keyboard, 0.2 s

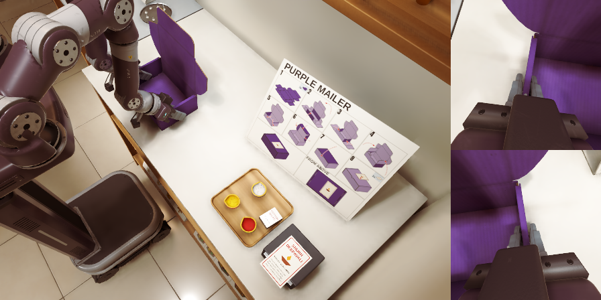R -166 885 648, 53 79 30, 62 -11 -78, 19. L -308 886 836, 41 80 44, 62 11 -77, 17. Base. Camera 917, -1 87 49, 100 1 0

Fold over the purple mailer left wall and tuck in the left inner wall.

R> f4 x1 L> r1 z10
